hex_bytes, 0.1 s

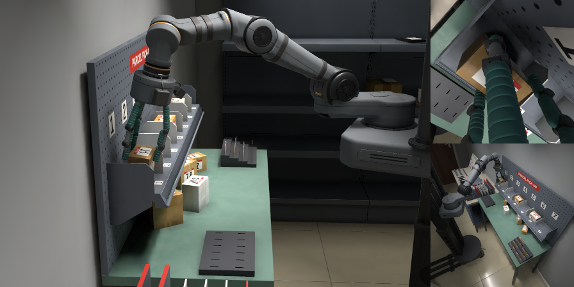R -193 426 1358, -25 97 1, -97 -25 7, 77. Camera 706, 0 29 96, 100 1 0

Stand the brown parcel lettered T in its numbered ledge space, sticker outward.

809800826800800800704
